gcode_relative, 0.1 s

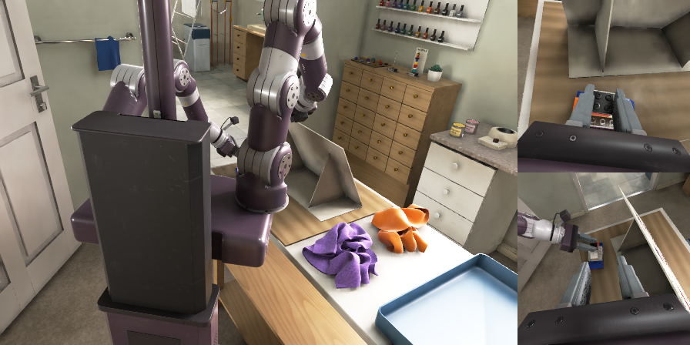R 428 -211 1127, 64 38 -67, 50 -86 -1, 41. L 559 -69 900, 30 -71 -64, -92 -40 2, 31. Base. Camera -697 -266 1549, 87 10 -49, 15 -99 5

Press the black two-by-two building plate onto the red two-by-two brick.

T2 G91 G1 X0.0 Y-0.1 Z-3.3 A0.4 B0.4 C0.0 S20.3
